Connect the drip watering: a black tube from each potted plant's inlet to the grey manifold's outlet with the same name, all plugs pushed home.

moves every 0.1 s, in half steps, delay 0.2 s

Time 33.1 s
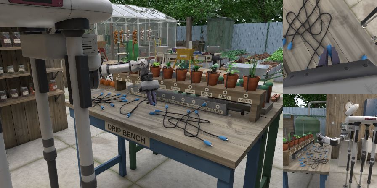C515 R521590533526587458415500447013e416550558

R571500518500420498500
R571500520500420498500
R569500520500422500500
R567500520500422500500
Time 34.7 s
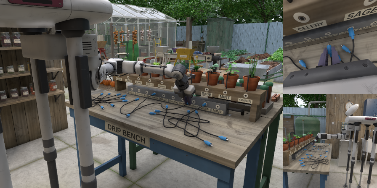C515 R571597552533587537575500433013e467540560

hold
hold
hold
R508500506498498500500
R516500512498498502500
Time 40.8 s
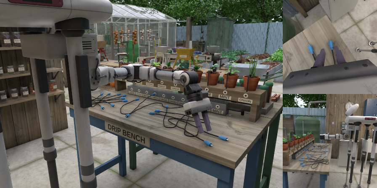C515 R568595453523587456412500453032e495546547

R502512494
R504526486
R505538480
R505544480500498500500
R506536486
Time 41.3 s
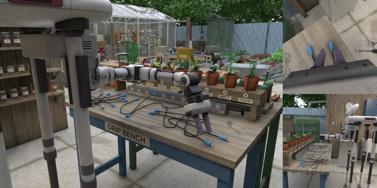C515 R568598452523587456412500453032e496548546

R504524492e506510494
R502512496e502498500
hold
hold
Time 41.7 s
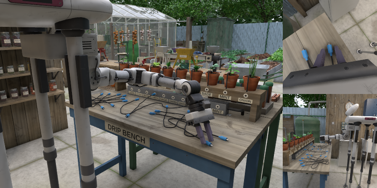C515 R569606448524587456412500452032e498552544

R500498500500500500469
hold
hold
hold
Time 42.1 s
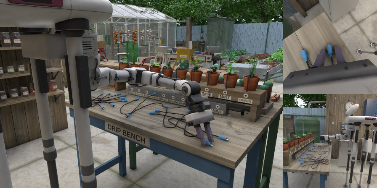C515 R569606448524587456412500452032e498551544

hold
hold
hold
hold
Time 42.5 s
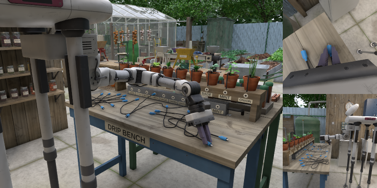C515 R569606448524587456412500452013e498551544

R500492500
R500482502
R504466512500492500500
R511452526500480500500
R519446547500464500500
R526450567498448498500e469464523
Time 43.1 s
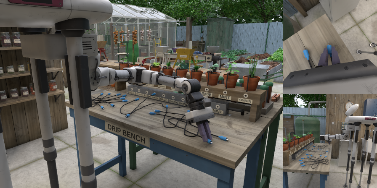C515 R569602449525587457413500450013e498550545

R533462585500436498500e467462525
R537474595500428500500
R537488599500424500500
R537492601500424500500e486480508
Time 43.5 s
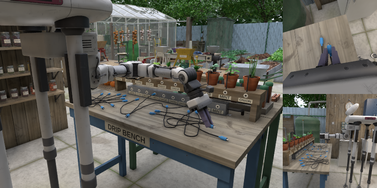C515 R575592463539586468436500423013e492542549

R533500601500424500500e494486504
R533500601500424500500e502492500
R531502601500424498500e510492494
R529502599500424498500e512492494
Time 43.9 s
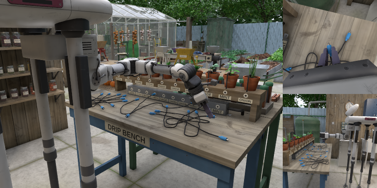C515 R583590485549587494488500401013e489539551

R527502599500426500500e524494485
R527504597500428500500e528498483
R529514589500438500500e528506483
R530518579500450500500e526508483
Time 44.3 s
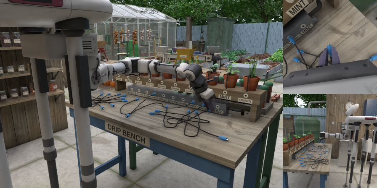C515 R590590506545587521543500409013e492537550

R530524563500468500500e522510485
R527524547500484500500
R521518531
R514512516
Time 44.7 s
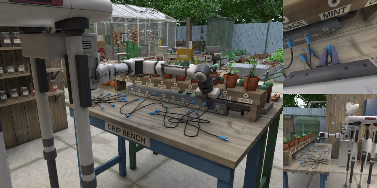C515 R596594523534587536573500432013e497539546

hold
hold
R500500500
hold
